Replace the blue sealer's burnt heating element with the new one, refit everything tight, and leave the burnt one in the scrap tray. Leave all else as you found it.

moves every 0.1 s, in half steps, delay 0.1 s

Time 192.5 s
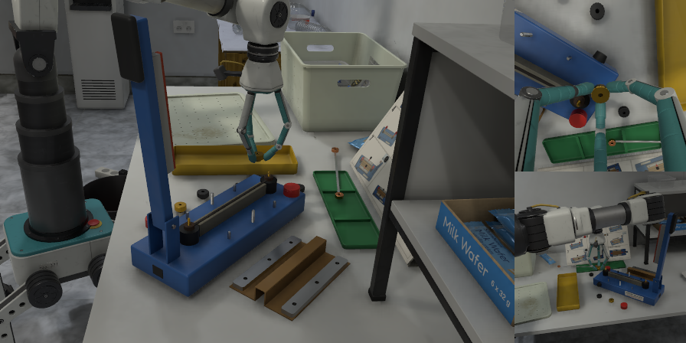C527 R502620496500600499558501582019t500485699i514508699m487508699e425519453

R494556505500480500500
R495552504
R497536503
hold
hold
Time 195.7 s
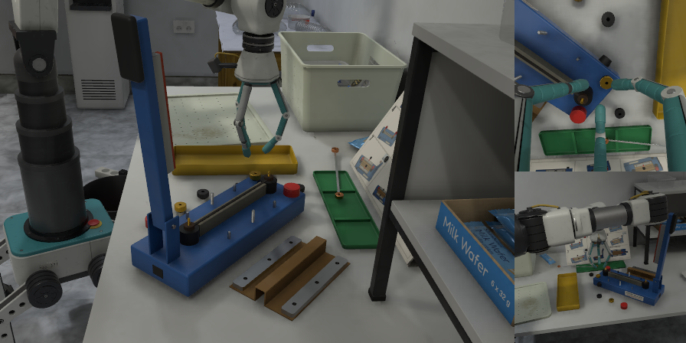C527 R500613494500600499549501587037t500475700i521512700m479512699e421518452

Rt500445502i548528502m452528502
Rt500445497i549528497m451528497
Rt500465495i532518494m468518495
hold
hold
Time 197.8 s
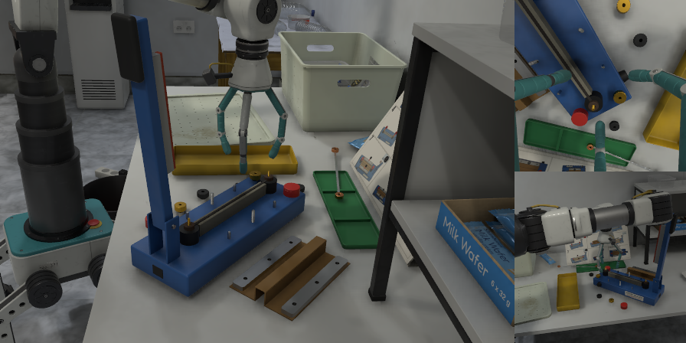C527 R497614485499600500513500599086t500451700i542524699m456525700e415516450

R491498479499476498500t500512474i490494473m511494481e487504497
R491498479500476500500t500512474i490495477m510494472
R491498482500476500500t500511485i491495487m509495478
R491498479500476500500t500510494i492495495m508495488
R491500479500476500500t500509499i492495499m508495497
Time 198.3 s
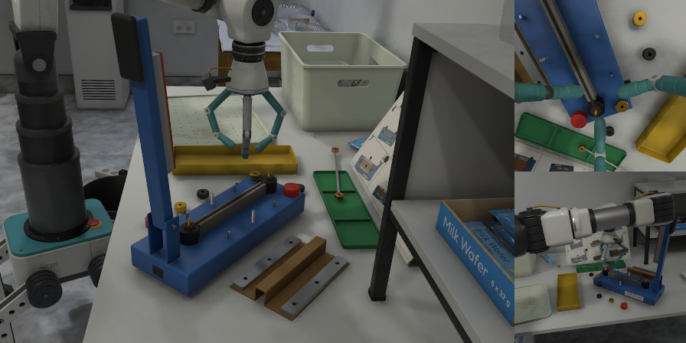C527 R496614481500600499496501600043t500473669i523514669m475515671e412516450

R491500479500478500500t500511500i489494500m509495499
R489500480500478500500t500507500i495497500m511494500
R491498482500476500500t500505500i495497500m505498500
R489498480500476500500t500503500m505498500
R491498479500476500500t500503498i497498498m502499498
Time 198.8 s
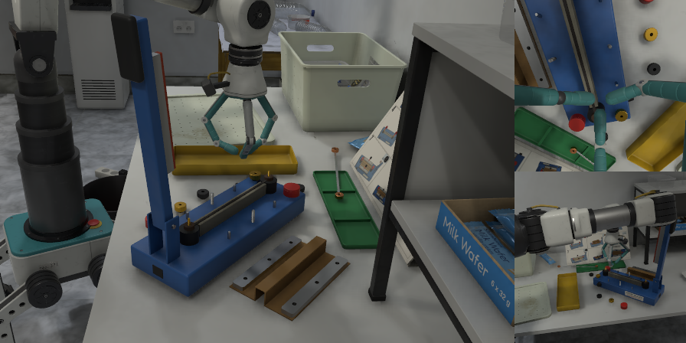C527 R494615476500600500480500598014t500486668i512507668m488507668e410515449

R491498479500476500500t500501500i499500500m502499500
R489498480500476500500
R489498480500476500500t500500501i500500501
R491500482500476500500e490504498
R492500481500476500500
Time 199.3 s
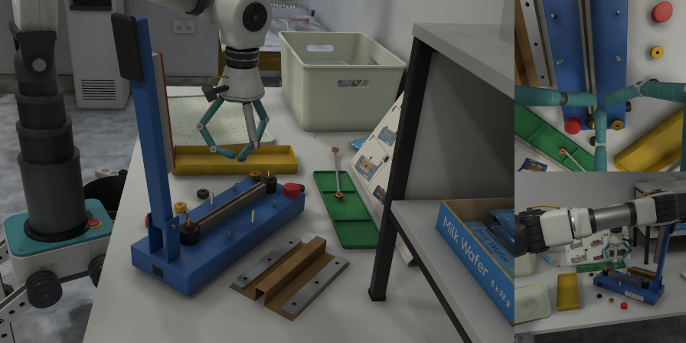C527 R493615472500600500465500593009t500489668i510506668m491506668e407514449

R492500481500476500500
R491498479500476500500
R491498482499476498500
R491498482499478498500
R492500483500476500500
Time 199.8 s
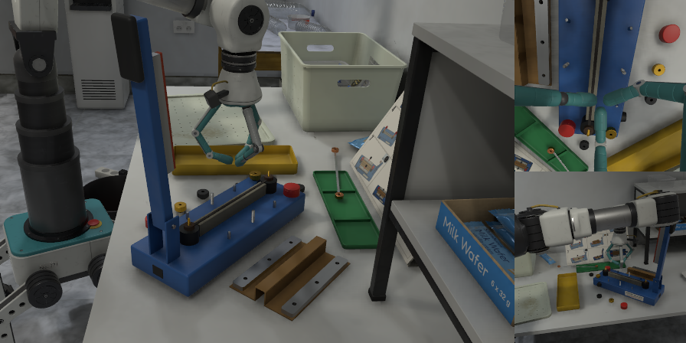C527 R491615468499600500450500586009t500489668i509505668m491506668e405514449

R493502485500476500500
R493504485500476500500
R493506488500476500500
R493506488500476500500
R494508492500476500500
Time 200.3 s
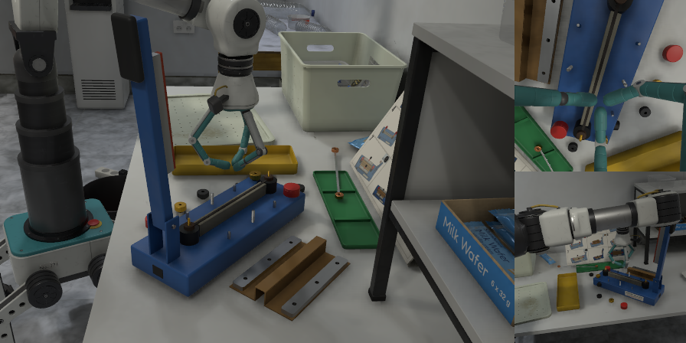C527 R490616465500600500437500577009t500489668i509505668m491506668e404513449

R495510494500476500500e506508501
R496512495500478500500
R497512497500478500500
R497514497500478500500
R497514500
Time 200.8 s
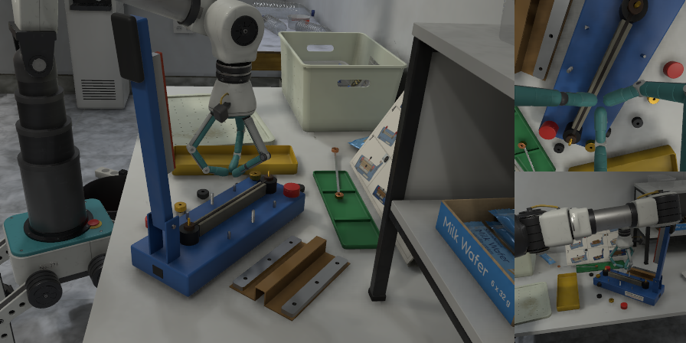C527 R489619463499600500425500566009t500489668i509505668m491506668e404514449

R497516500499490498500
R498516501
R498516501
R498516501
R498514501500500500500
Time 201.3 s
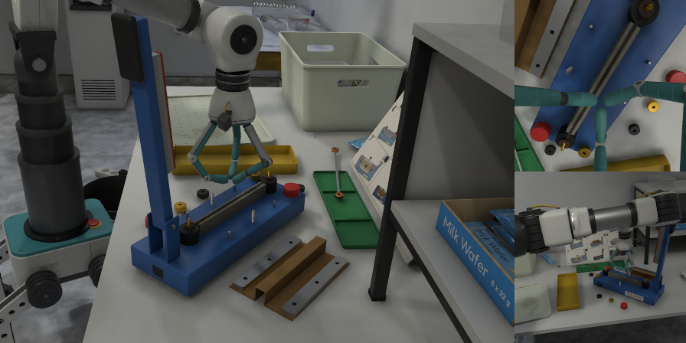C527 R489622463500600499420500560009t500489668i509505668m491506668e405514449

R498510501
hold
hold
hold
hold
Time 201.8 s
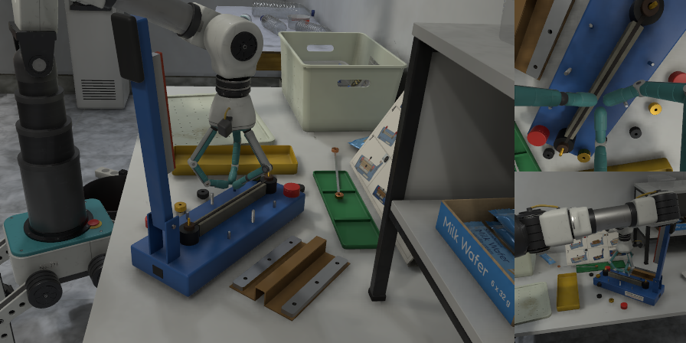C527 R490625463500600499420500560009t500489668i509505668m491506668e406514449

R497518503501500502500
R497536503504500502500
R497544503
R498540501e527514504
R498528501e517516502
R498518501e511512501
